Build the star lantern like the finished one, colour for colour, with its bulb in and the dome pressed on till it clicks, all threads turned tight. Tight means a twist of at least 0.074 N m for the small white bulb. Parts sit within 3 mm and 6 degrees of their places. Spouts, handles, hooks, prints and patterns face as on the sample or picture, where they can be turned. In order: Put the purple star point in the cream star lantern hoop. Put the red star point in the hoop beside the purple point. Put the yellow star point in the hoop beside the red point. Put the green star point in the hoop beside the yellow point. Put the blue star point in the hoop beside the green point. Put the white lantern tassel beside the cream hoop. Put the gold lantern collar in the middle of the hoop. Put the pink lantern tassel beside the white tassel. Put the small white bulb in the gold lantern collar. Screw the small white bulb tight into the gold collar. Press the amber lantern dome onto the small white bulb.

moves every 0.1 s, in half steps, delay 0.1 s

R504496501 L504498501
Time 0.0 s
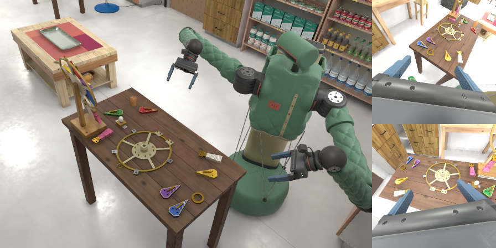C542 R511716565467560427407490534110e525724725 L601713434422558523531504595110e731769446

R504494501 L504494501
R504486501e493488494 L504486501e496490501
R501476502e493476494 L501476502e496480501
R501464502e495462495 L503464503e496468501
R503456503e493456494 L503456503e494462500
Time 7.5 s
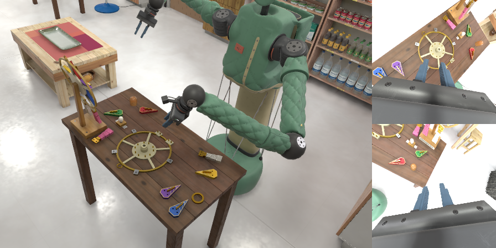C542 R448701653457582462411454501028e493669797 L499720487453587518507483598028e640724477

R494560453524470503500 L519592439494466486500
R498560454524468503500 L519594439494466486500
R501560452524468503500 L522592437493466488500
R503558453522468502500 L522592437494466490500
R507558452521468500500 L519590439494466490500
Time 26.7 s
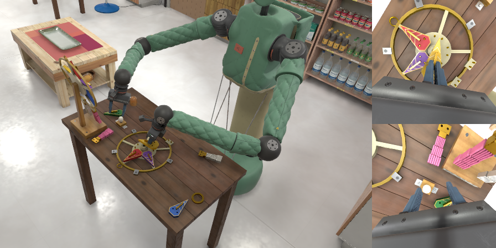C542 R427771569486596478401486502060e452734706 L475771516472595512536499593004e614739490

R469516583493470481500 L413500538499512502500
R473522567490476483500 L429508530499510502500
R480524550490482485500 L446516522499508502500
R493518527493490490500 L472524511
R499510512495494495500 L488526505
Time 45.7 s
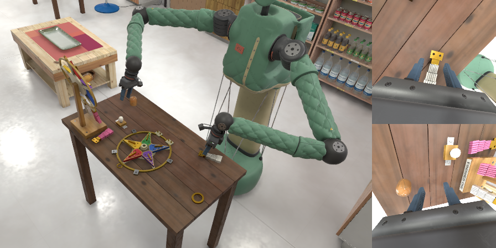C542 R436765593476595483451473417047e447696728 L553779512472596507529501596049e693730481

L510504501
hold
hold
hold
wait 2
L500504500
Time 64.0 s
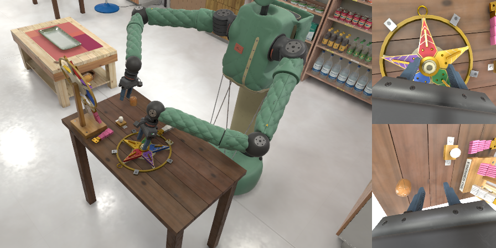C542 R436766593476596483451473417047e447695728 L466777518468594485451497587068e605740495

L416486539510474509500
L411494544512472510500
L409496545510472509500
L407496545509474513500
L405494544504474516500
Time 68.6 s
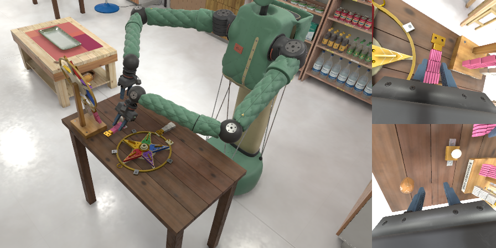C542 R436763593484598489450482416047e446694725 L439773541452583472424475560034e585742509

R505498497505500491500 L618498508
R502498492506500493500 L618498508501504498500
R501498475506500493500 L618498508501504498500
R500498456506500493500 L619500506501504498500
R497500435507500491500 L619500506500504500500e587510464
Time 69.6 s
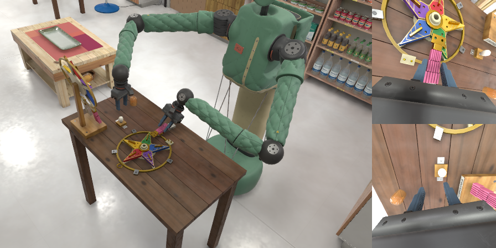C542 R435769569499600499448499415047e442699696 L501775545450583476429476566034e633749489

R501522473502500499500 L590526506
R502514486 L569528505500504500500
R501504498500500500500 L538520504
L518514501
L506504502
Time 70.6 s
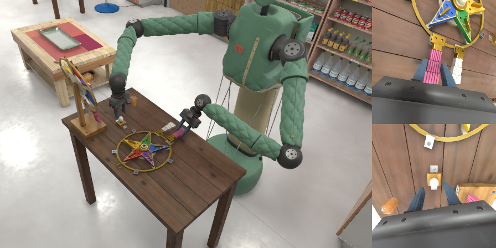C542 R434773566500600500448500415047e442701691 L516781545449583478431476568034e648751488

hold
hold
L501498502e494496498
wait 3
R502504499 L502498499
R502514499 L502500499
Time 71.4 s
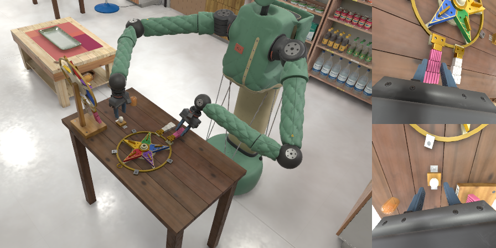C542 R434773566500600500448500415047e442701691 L516781546449583478431476568034e647750488

R502524499 L502504501502500501500
R504530501 L502508501
R504530501 L502510501
R504526501 L502512499
R502516499 L502514501
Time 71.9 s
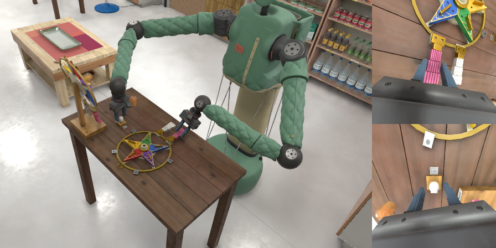C542 R434781565500600500448500415047e443705690 L516784546449583478431475568034e648752489

R502510499500500500475 L502512501
L502508501
R502500501 L502506501
hold
hold
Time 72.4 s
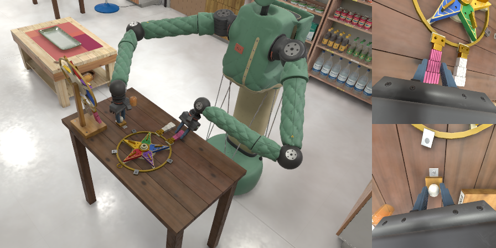C542 R434783565500600500448500415024e443705690 L516786546449583478431475568034e649753489

hold
hold
R504492501 L504502499500502500515
R504486501 L504500499
R502468499 L502496501
R505452497499498502500 L502490499
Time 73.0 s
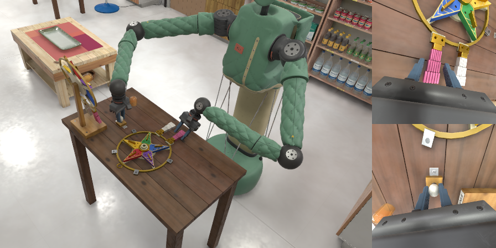C542 R434779565500600500448500415024e443705690 L516786546449583479431475568049e649753489

R510442488497494503500e497480482 L504472493501500498500
R519444476494490507500e497480481 L509456484501500496500
R533456455491482510500e499488466 L515446467502500492500
R547472436490476514500e502498449 L522444450503498490540
R559486423490472514500e504506433 L529442433503498488540
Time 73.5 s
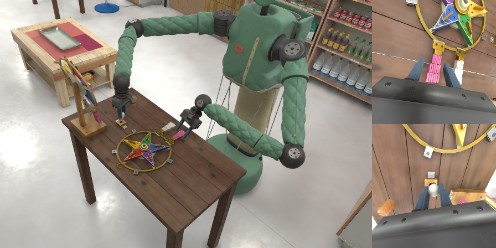C542 R440769557494600494459492409024e442700686 L518776539453586479430478568053e650746485

R563492416490468512500e507508423 L533442420504500485540
R565496416493466509500 L535442418504500485536
R567496415499464504500 L534440416504500485500
R569496417504466501500 L536442416504498485500e532444476
R569496415507466498500 L534438414502498486500e527442478
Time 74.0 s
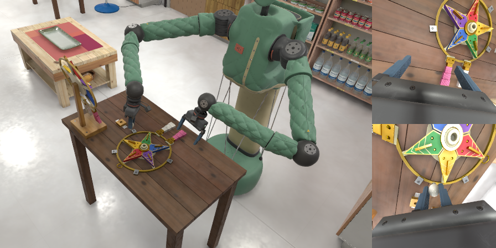C542 R457769534491599488489487401024e445700666 L527762517466592483427485566110e660730477

R565498423510468494500 L533442420500498485500e519450483
R563502430513470491500 L532444424498498485500e514456485
R553508444515474492500 L525452439497500487500
R538510461512480493500 L519462455499500489500
R522508479507488496500 L510476478
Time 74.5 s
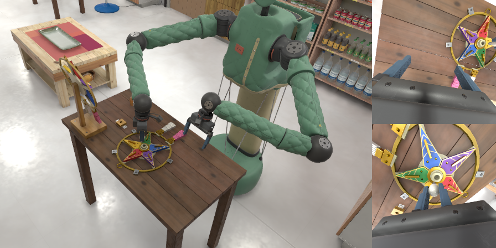C542 R471771517499600499514499401024e451701643 L534749499477596482425494566110e665719474

R510506493 L505486491499498496500
hold
R499498504500500500500
L499498502
hold
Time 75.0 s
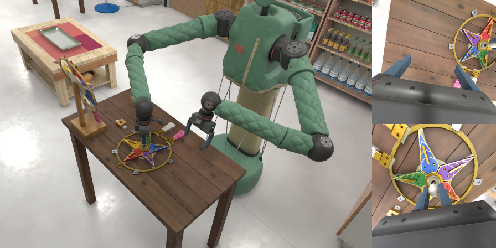C542 R472772516500600500515500401024e452702641 L535748498479596482424496565110e665718473

hold
hold
hold
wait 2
R498498506 L498496506
hold
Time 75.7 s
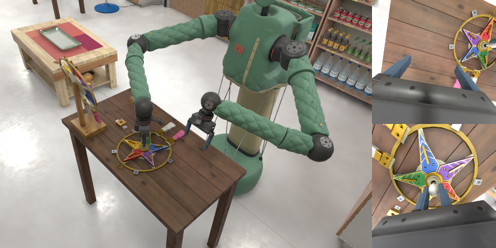C542 R472772516500600500515500401024e452702641 L534748498479596482425496565110e665718473

hold
hold
R499498502
R499500504
R501504504501500498500
R501506504
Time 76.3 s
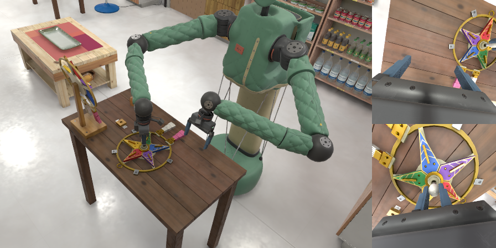C542 R472773517501600500515500401024e452702642 L534748498478596482425496565110e665718473

R501508502
R499508502
R499506502
R499506502
R501506504
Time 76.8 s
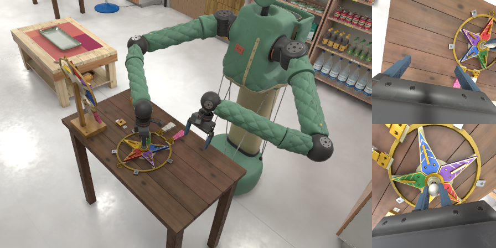C542 R472775516501600500515500401024e452704641 L534748498478596482425496565110e665718473

R501504504
R499502504
R499504504
hold
hold
R499504504500544500500
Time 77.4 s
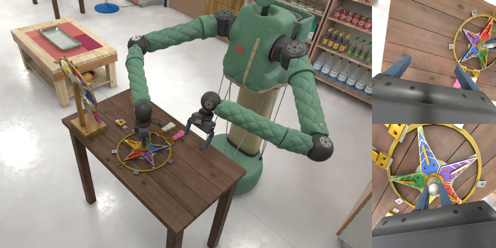C542 R472775516501600500513500401024e452704641 L534748498478596482424496565110e665718473

R499504504500590500500
R499504504500612500500
R499504504500614500500
R499504504500618500500
R499504504502618501500
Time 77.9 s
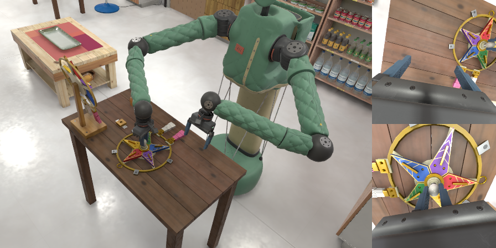C542 R472775516501600500431500427024e453707642 L534748498478596482425496565110e665718473

R499504504502614501500
R499504504500616500500
R499504504500618500500
R499504504500618500500
R499504504502618501500
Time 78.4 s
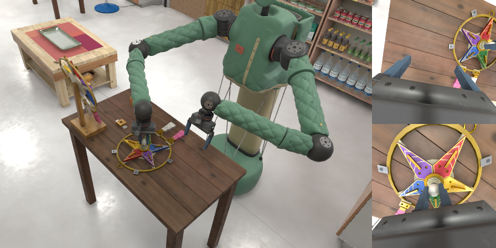C542 R472776516501600500402501520024e454712642 L534748498478596482425496565110e665718473

R499504504502616501500e510518486
R499504504500616500500
R499504504500614500500
R499504504502616501500
R499504504502614501500
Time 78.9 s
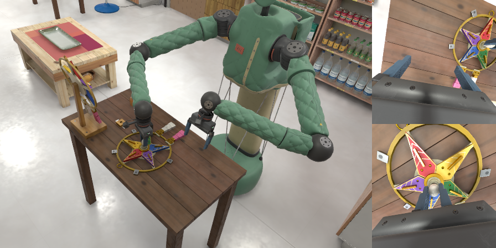C542 R472776516501600500466500594024e455716642 L534748498479596482424496565110e665718473

R499504504500614500500
R499504504502616501500
R499504504502616501500
R499504504500608500500
R499504504500570500500
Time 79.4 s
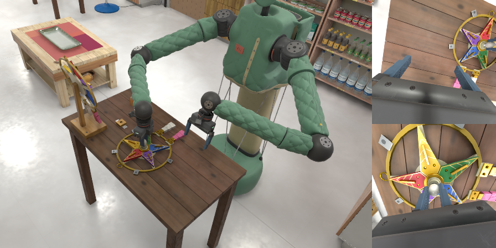C542 R472776516500600500562500579024e456722643 L534748498478596482425496565110e665718473

R499504504500528500500
hold
hold
R499500504500500500512
R499498504500492500500
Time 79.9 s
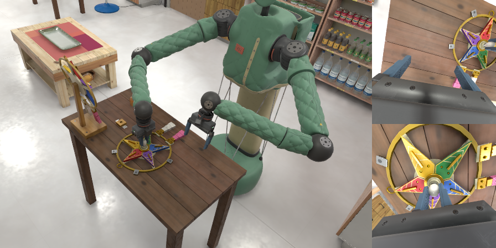C542 R472776516500600500571500571024e456723643 L534748498478596482425496565110e665718473

R499498504500456500500
R501496504500414500500
R503494503500394500500
R501496502500388500500
R499496502500388500500
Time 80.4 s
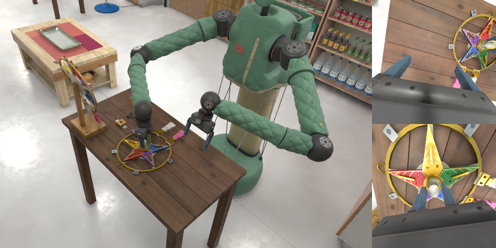C542 R472776517500600500509500600036e455718643 L534748498478596482425496565110e665718473

R501498502500386500500
R501496502498390499500
R499496502498388499500
R499496504498388499500
R501496502500386500500
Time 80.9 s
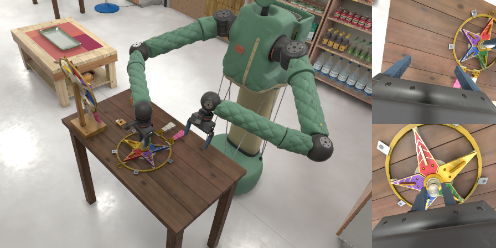C542 R472776517500600500415500552036e454713642 L534748498479596482425496565110e665718473

R501496502500390500500
R499496502500390500500
R499498504498390499500
R499498502498386499500
R501496502500388500500
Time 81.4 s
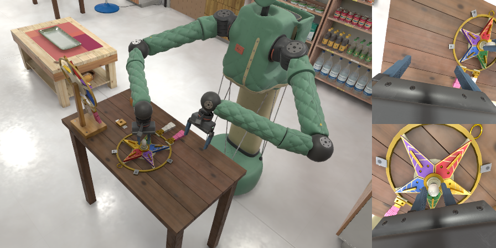C542 R472776517500600500410500457036e453709642 L534748498479596482424496565110e665718473

R501496504500390500500
R501496502500388500500
R499498504498386499500
R499498502498388499500
R499496504500390500500
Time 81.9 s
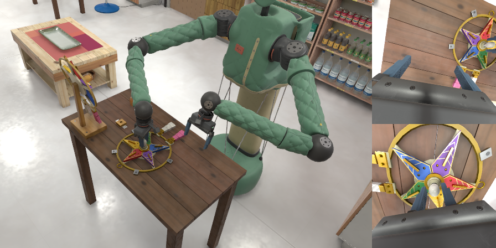C542 R472776517500600500488500401036e452706642 L534748498479596482425496565110e665718473

R501496502500388500500
R501498502500388500500
R499498502500386500500
R499496502500390500500
R499496502500388500500
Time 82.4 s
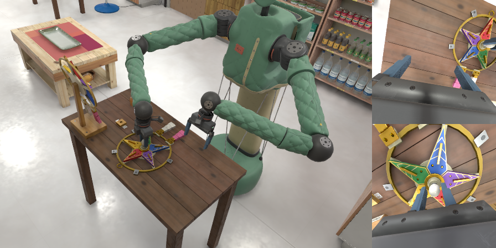C542 R472776517500600500576500435036e452703641 L534748498479596482425496565110e665718473

R501496502500394500500
R501496504500432500500
hold
hold
R499498502500500500487
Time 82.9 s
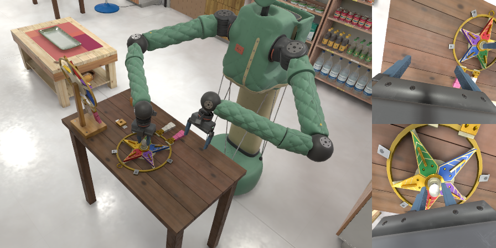C542 R472776517500600500596500471036e452701641 L534748498479596482425496565110e665718473

hold
hold
hold
R499496504498508499500
R499496504500546500500e506504487
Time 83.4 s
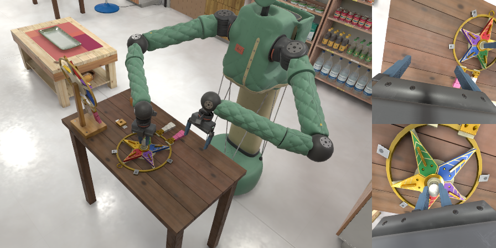C542 R472776517500600500595500469024e452701641 L534748498478596482424496565110e665718473

R499498504500586500500
R499498504500606500500
R499498504500614500500
R499498504500614500500
R499498504500614500500
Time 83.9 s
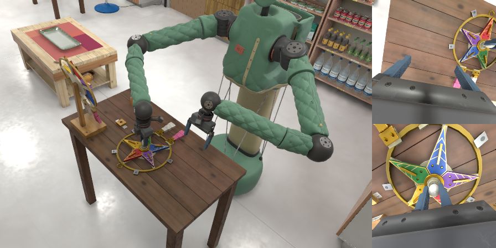C542 R472776516501600500536500407024e452703641 L534748498479596482425496565110e665718473

R499498504500612500500
R499498504500612500500
R499498504500612500500
R499498504500614500500
R499498504502614501500
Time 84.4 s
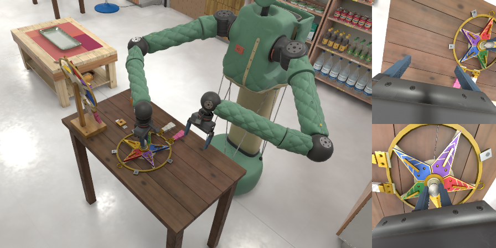C542 R472776516500600500442500419024e453707642 L534748498478596482425496565110e665718473

R499498504502612501500
R499498504500614500500
R499498504500612500500
R499498504500612500500
R499498504500612500500
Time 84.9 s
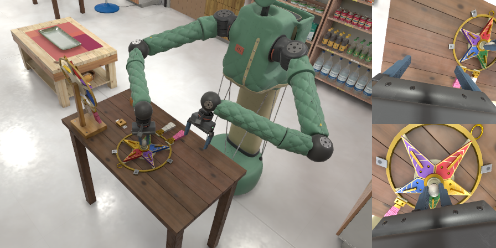C542 R472776516500600500400500505024e453711642 L534748498479596482425496565110e665718473

R499498504500612500500
R499498504500614500500
R499498504500614500500
R499498504500614500500e510518488
R499498504502612501500
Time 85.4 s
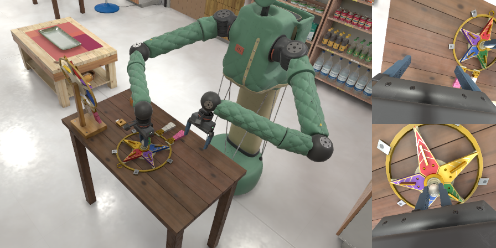C542 R472776516500600500450501587024e454715643 L534748498478596482425496565110e665718473

R499498504502612501500
R499498504500612500500
R499498504500612500500
R499498504500612500500
R499498504500606500500
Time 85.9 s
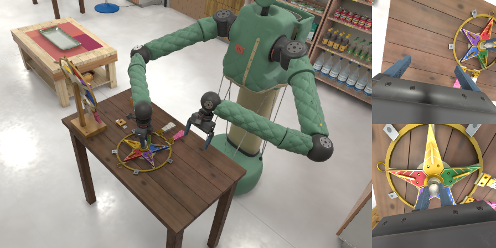C542 R472776516500600500546500589024e456721643 L534748498479596482424496565110e665718473

R499498504500568500500
hold
hold
R499498504500500500500
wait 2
R499498504500498500512
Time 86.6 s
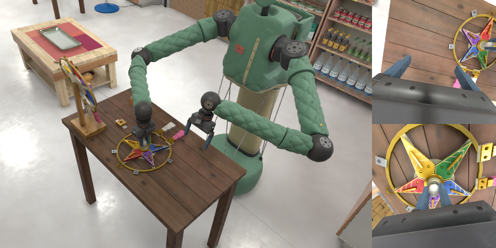C542 R472776516500600500571500571024e456723643 L534748498478596482425496565110e665718473

hold
hold
R501496502500500500500
R504496501500492500500
R502496501500456500500
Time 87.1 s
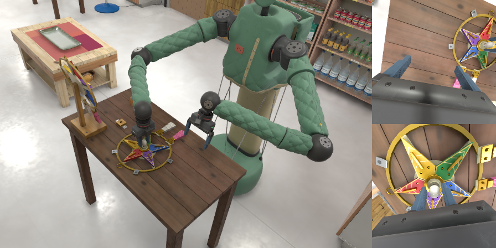C542 R472777517500600500570500571036e456722643 L534748498479596482425496565110e665718473

R501496502500414500500
R499496504500394500500
R501496504500388500500
R499496502500386500500
R501498502498388499500
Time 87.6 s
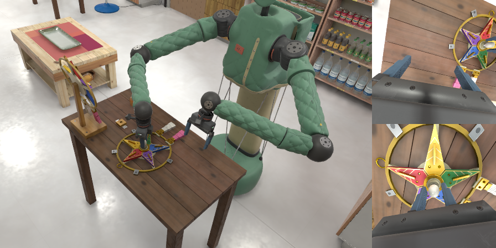C542 R472777517500600500489500599036e455717642 L534748498479596482425496565110e665718473

R499496502498388499500
R501496504500388500500
R501496502500388500500
R501498502498386499500
R499496502498386499500
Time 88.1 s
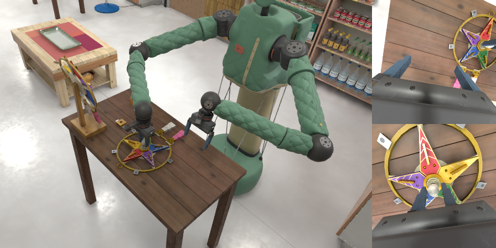C542 R472777517500600500410500545036e454713642 L534748498478596482425496565110e665718473

R499496504500386500500
R499498502500390500500
R499496502498388499500
R499496502498388499500
R501496504500390500500
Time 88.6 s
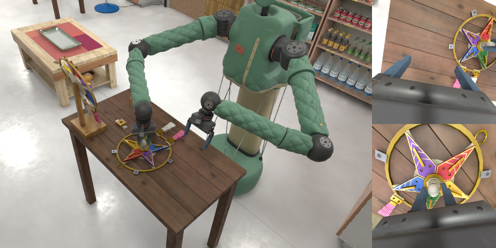C542 R472777517500600500414500448036e453708642 L534748498479596482425496565110e665718473

R501498502500388500500
R501498502500388500500
R499496502500386500500
R499496502500390500500
R499496504498390499500
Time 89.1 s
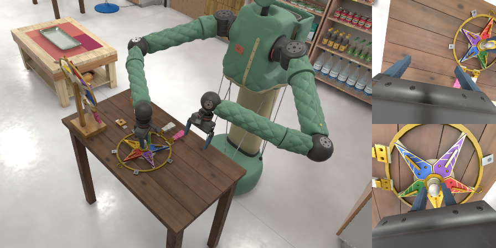C542 R472776516500600500497500400036e453705641 L534748498479596482425496565110e665718473

R501498504498388499500
R501496504500386500500
R501496502500388500500
R499496502500390500500e505488481
R499498502500394500500
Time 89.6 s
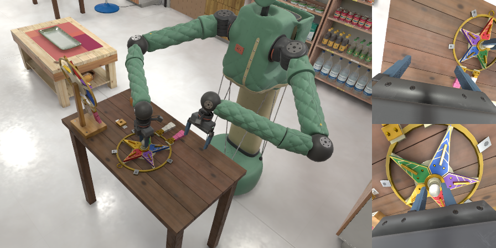C542 R472777517500600500576500436036e452702641 L534748498478596482425496565110e665718473

R499496502500432500500
hold
hold
R501496502500500500486
hold
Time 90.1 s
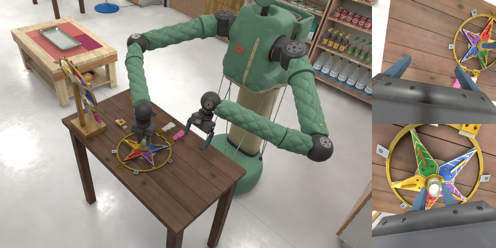C542 R472777517500600500596500471036e452700641 L534748498479596482425496565110e665718473

hold
hold
R499498504498508499500
R499498504498544499500
R499498504500586500500
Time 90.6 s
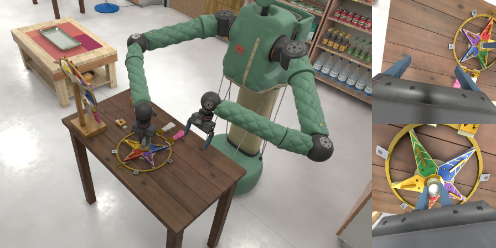C542 R472776517500600500591500459024e452701641 L534748498478596482424496565110e665718473

R499498504500608500500
R499498504500614500500
R499498504500614500500
R499498504500614500500
R499498504500612500500
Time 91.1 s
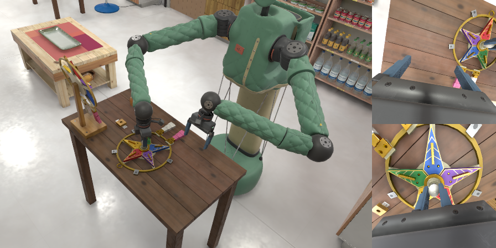C542 R472777516500600500519500402024e452704641 L534748498479596482425496565110e665718473

R499498504500614500500
R499498504500614500500
R499498504500614500500
R499498504500614500500
R499498504500614500500
